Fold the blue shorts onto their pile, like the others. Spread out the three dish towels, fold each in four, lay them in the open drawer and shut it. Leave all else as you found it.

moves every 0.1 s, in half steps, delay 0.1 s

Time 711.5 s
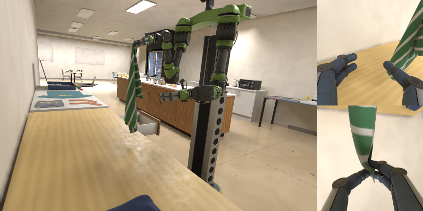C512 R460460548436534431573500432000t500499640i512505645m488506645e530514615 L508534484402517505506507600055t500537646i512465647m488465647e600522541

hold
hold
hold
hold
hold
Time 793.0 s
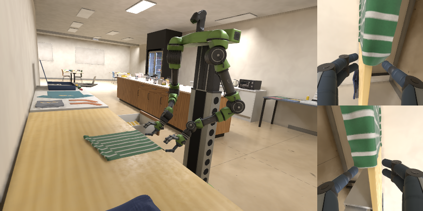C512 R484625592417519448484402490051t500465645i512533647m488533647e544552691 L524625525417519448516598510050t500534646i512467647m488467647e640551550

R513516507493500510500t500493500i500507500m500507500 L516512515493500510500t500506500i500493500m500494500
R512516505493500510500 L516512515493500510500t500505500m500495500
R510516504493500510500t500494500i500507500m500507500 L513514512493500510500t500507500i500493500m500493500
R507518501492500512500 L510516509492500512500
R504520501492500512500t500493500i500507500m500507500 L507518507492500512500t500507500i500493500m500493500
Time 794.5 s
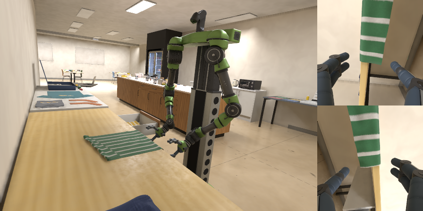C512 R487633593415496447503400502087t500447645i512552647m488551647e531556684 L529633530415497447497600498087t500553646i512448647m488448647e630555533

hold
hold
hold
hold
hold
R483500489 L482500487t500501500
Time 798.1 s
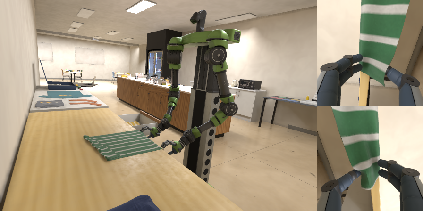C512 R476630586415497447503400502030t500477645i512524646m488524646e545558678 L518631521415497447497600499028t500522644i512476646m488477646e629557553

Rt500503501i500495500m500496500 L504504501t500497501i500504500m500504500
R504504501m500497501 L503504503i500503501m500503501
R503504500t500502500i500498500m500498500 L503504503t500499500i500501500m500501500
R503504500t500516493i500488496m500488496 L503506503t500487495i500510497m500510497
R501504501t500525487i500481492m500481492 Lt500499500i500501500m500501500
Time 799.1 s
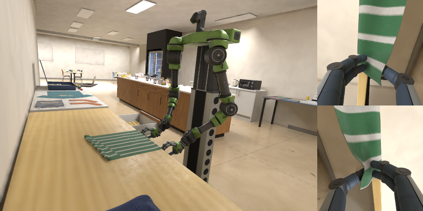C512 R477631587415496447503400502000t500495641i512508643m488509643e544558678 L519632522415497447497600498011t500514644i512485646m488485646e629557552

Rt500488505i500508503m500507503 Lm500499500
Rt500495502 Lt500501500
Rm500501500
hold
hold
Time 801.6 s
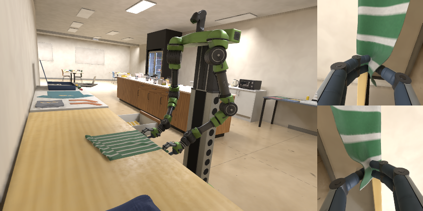C512 R477632587415496447503400502000t500492643i512508645m488509645e544558678 L519632522415497447497600498000t500508642i512492644m488491645e629557552

Rt500495502i500503501m500503501 Lt500493497i500506498m500506498
Rt500501500i500498500m500499500 Lt500490496i500508497m500508497
Rt500510496i500492497m500492497 Lt500488494i500511496m500510496
Rt500502501i500498501m500497501 Lt500481489i500516492m500516492
R500502500t500500502i500498501m500498501 Lt500480488i500517491m500517492
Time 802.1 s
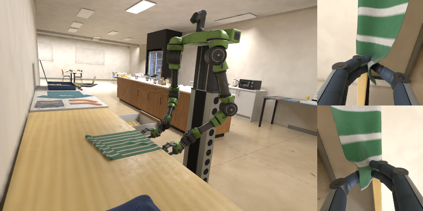C512 R477632587415496447503400502000t500493643i512506645m488507645e544558678 L519632522415497447497600498000t500506642i512494645m488494644e629557552

Rt500495502m500498501 Li500517491
Ri500496500m500496500
Ri500496500m500495500
Ri500496500m500495500
Rt500503499i500499499m500498499
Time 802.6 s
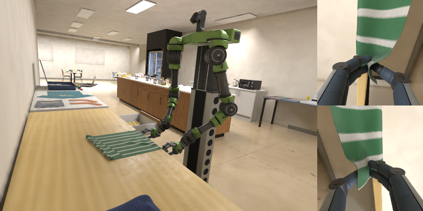C512 R477632587415496447503400502000t500488645i512503646m488504647e544558677 L519632522415497447497600498000t500505642i512495644m488495644e629557552

Rt500515494i500491496m500491495
Rt500524487i500484491m500483490
Rt500526484i500480489m500480488
Rt500524485i500481489
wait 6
R501492501504500496500 L503492500503500494500
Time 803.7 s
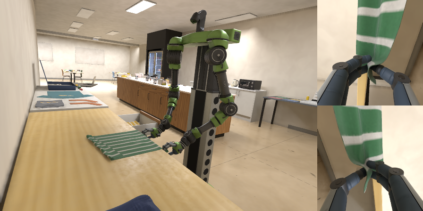C512 R477632587415497447503400502000t500493644i512501645m488501645e544558677 L519632522415497447497600498000t500505642i512495644m488495644e629557552

R503482503507500490500 L504482501505500488500
R507470504513500482500 L506468503511500483500
R509460505516500477500 L504458504514500475500
R509448502517500472500 L503446506517500472500
R507438501519500471500 L502436504519500471500
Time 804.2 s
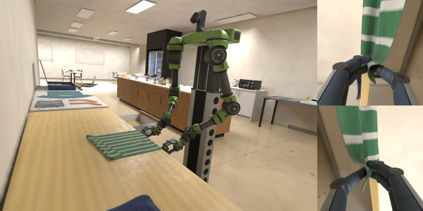C512 R478628588415508448494400495000t500493644i512501645m488501645e546556682 L519628522416508446507600504000t500505642i512495644m488495644e633555553

R503426497519498471500 L499424504520502472500
R500416494517498472500 L494414500519502474500
R493408490514498475500 L489406498517502478500
R485402486510498480500 L480402492515502481500
R472398480 L470398483
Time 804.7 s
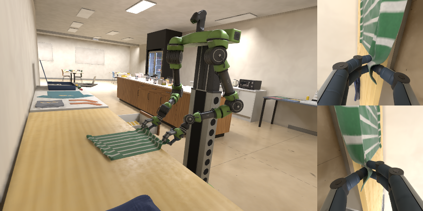C512 R478613587419530450475404484000t500493643i512501645m488501645e552553687 L519613522419529449525596516000t500505642i512495644m488495644e640551557

R459394473 L459394476503500494500
R452392470500500500500 L452392470
R449390467 L449390467499500501500
R449390467 L449390467
R449390467499500504500 L450390465497500503500
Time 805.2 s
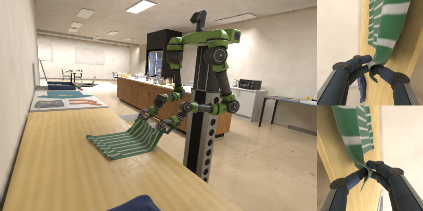C512 R469590581420533450472406482000t500493643i512501645m488501645e556555678 L509590516420533450528594518000t500505642i512495644m488495644e633555561

R449390467 L449392467
R449390467 L449392467497500503500
R449390467496500504500 L449392467497500506500
R449392467496500507500 L449390467496500507500
R449392467492500512500 L450390468493500510500
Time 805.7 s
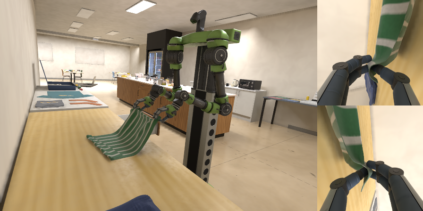C512 R460571575420531449474405483000t500493643i512501645m488501645e551560668 L500571511419531450526595516000t500505642i512495644m488495644e622559560

R450392468491502516500 L450390468491498513500
R450392468489502517500 L452392467489498517500
R450390468489500517500 L452392467488498519500
R449392470489500517500 L452392467488500519500
R449392470488500519500 L450392468488500519500
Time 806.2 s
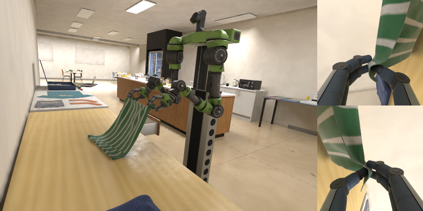C512 R449550569417520448483402489000t500493643i512501645m488501645e542563655 L490550504417520448517598511000t500505642i512495644m488495644e606563556

R452392470487500518500 L450390468488500519500
R452390470488500519500 L452392470489500517500
R455390472488500519500 L455390472487500518500
R459392473488500519500 L459392473488500519500
R465392476487500520500 L466392477487500520500
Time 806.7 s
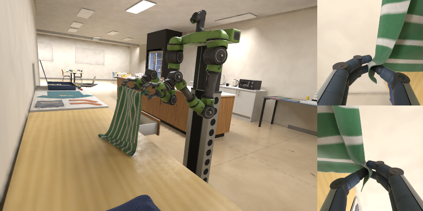C512 R439528563415506447495400497000t500493643i512501645m488501645e531564641 L480528498416506447505600503000t500505642i512495644m488495644e589564550

R469392480485500522500 L471394481485500522500
R474392484485500522500 L474392484485500522500
R475396486485500522500 L477396484485500522500
R480410487488500519500 L480408487488500519500
R483428489491500516500 L484428488491500516500
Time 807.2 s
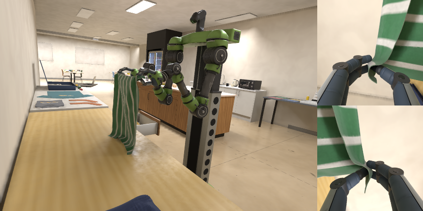C512 R433507559416489447509401506000t500493643i512501645m488501645e520562631 L474507494416489447491599494000t500505642i512495644m488495644e575562545

R491454495493500510500 L490454493493500510500
hold
hold
hold
hold
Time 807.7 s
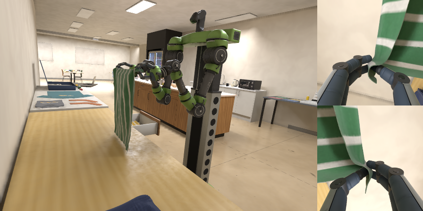C512 R431500558417483448515402509000t500493643i512501645m488501645e516561626 L472500492417483448485598491000t500505642i512495644m488495644e569561542

hold
hold
hold
L504498501
R503498503 L506498503
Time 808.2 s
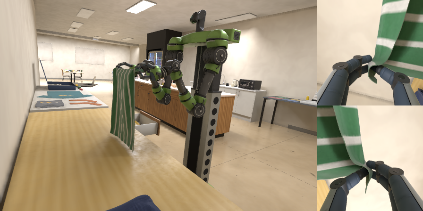C512 R431500557417482448515402509000t500493643i512501645m488501645e516561626 L472500492417482448485598491000t500505642i512495644m488495644e569561542

hold
R503498503
hold
hold
hold
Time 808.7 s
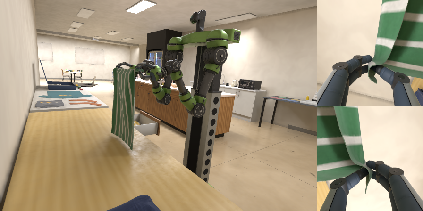C512 R431500558417482448515402509000t500493643i512501645m488501645e516561626 L472500493417482448485598491000t500505642i512495644m488495644e570561543

hold
hold
hold
hold
hold
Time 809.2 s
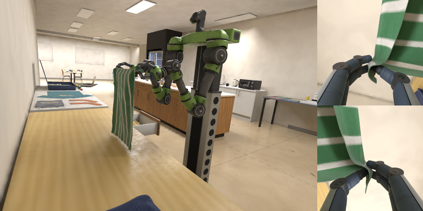C512 R431500558417482448515402509000t500493643i512501645m488501645e516561626 L472500493417482448485598491000t500505642i512495644m488495644e570561543

hold
hold
B499500500
B493500500
B481500500
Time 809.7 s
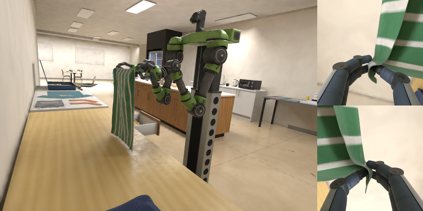C512 R431500558417483448515402509000t500493643i512501645m488501645e517561627 L472500493417483448485598491000t500505642i512495644m488495644e570561543

R507496504500500500500 B466500500
B453500500
B443500499
B437500499
B435500499
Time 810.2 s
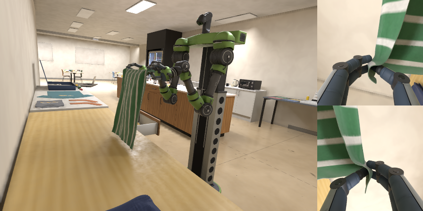C512 R453499572417483448515402509000t500493643i512501645m488501645e538561640 L494499507417482448485598491000t500505642i512495644m488495644e591561556

B438500500
B443500500
B452500500
B463500500
B477500500
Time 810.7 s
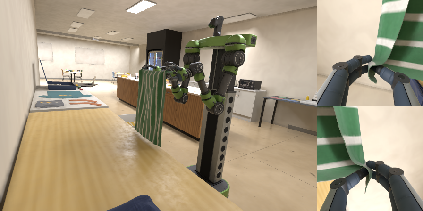C512 R475499586416483448515402509000t500493643i512501645m488501645e558561653 L516499520417482448485598491000t500505642i512495644m488495644e611561569

hold
hold
hold
hold
hold
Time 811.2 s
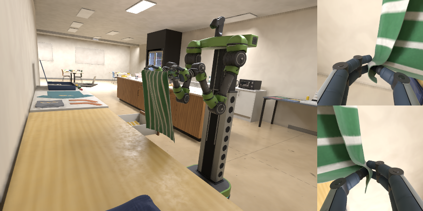C512 R477500587416483448514401509000t500493643i512501645m488501645e563561656 L517500522416483448485599491000t500505642i512495644m488495644e616561572

L512492508
hold
hold
hold
hold
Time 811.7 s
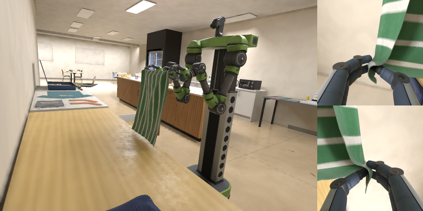C512 R478500587416483448515401509000t500493643i512501645m488501645e563561656 L518500522416482448485598491000t500505642i512495644m488495644e616561572

hold
hold
hold
hold
hold
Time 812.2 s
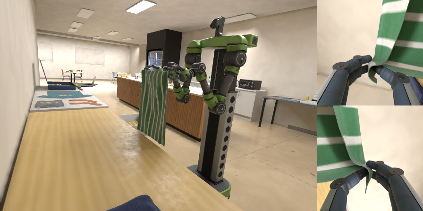C512 R478500587416483448515401509000t500493643i512501645m488501645e563561656 L518499522417482448485598491000t500505642i512495644m488495644e616561572

hold
R506506505501500499500 L506506505501500499500
R512516511 L512516511503500497500
R521530519503500494500 L521532519503500494500
R525544523504500493500 L528546523505500491500
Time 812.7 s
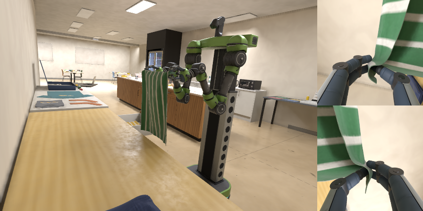C512 R479502588416484448513401508000t500493643i512501645m488501645e564561658 L519502523416484448486599492000t500505642i512495644m488495644e618561573

R524568522508500488500 L525568520507500487500
R516588515511500483500 L519588515511500483500
R510606507513500480500 L509606508513500480500
R504616504516500477500 L504616504515500478500
R503622503516500477500 L503620503516500477500
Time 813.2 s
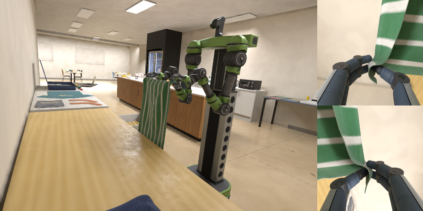C512 R482517591415495447504400503000t500493643i512501645m488501645e570563664 L523517526415495447496600497000t500505642i512495644m488495644e626563576

R503622503514500475500 L503622503514500475500
R503622503514500475500 L503622503514500475500
R503620503514500475500 L503622503514500475500
R503622503517500475500 L503622503519500474500
R501624501519500471500 L503624500519500471500
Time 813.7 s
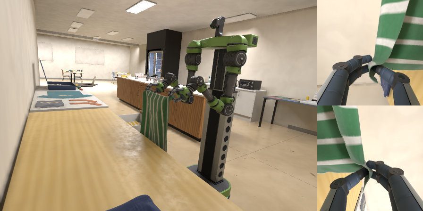C512 R482544591416516448486401491000t500493643i512501645m488501645e577564671 L523544526416516448514599508000t500505642i512495644m488495644e635564579

R500626500521500468500 L501624499520500469500
R499624499523500466500 L499626499521500468500
R499624499523500466500 L497626497523500466500
R497624497521500465500 L497626497522500464500
R499626499522500464500 L497626497522500464500
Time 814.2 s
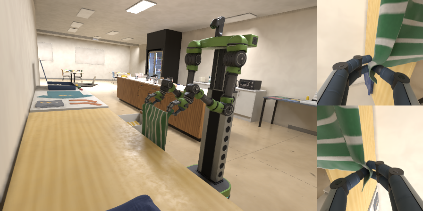C512 R481567591422539451467408479000t500493643i512501645m488501645e576564670 L522567526422538451533592520000t500505642i512495644m488495644e634564579

R497626497522500464500 L499626499522500464500
R497626497522500464500 L497624500524500465500
R496624499521500465500 L499622499524500465500
R497606500519500471500t500522487 L497606497520500469500
R500584500516500477500 L499584499514500475500
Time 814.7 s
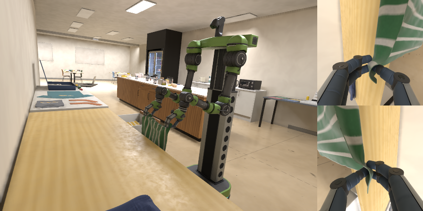C512 R481592590434563459447422467000t500493643i512501645m488501645e570563665 L522592525434563459553578533000t500504642i512495644m488495645e627563576

R501552501511500485500 L500552500509500484500
R501526501505500491500
hold
hold
hold
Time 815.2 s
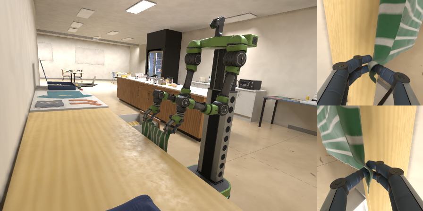C512 R481601590440571462440429463000t500493643i512501645m488501645e567562662 L522601525440571462560571537000t500504642i512495644m488495645e623562574

hold
hold
hold
L501498501
hold
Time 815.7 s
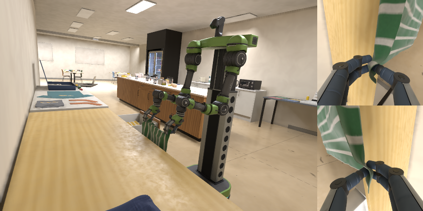C512 R481601590440571463440429463000t500493643i512501645m488501645e567562662 L521601525440571462560571537000t500504642i512495644m488495645e623562574

hold
hold
hold
hold
hold
hold
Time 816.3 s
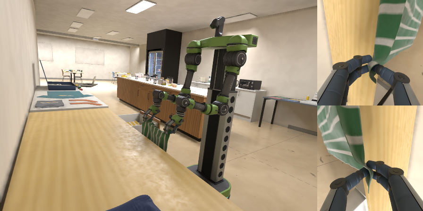C512 R481601590440571462440429463000t500493643i512501645m488501645e567562662 L521601525440571462560571537000t500504642i512495644m488495645e623562574

hold
hold
hold
hold
hold
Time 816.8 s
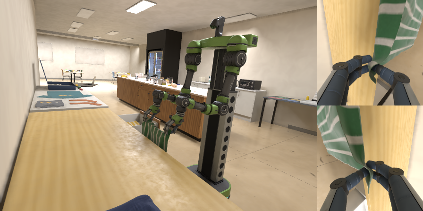C512 R481601590440571462440429463000t500493643i512501645m488501645e567562662 L521601525440571462560571537000t500504642i512495644m488495645e623562574

hold
hold
B502500500
B507500500
B516500500
R499500499 B525500500
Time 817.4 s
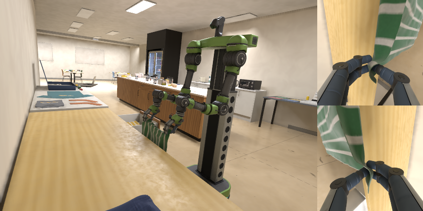C512 R480601590440571462440429463000t500493643i512501645m488501645e566562662 L521601525440571462560571537000t500504642i512495644m488495645e622562573

B534500500
B541500500
B547500500
B551501500
B556501500
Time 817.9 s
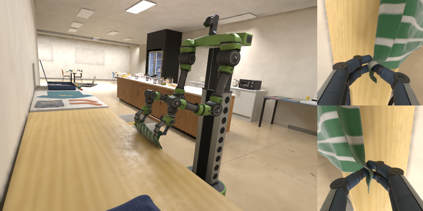C512 R462601579440571463440429463000t500493643i512501645m488501645e551562652 L503601514440571462560571537000t500504642i512495644m488495645e606562564

B559500500
B560500500
B560500500
B560500500
B558500500
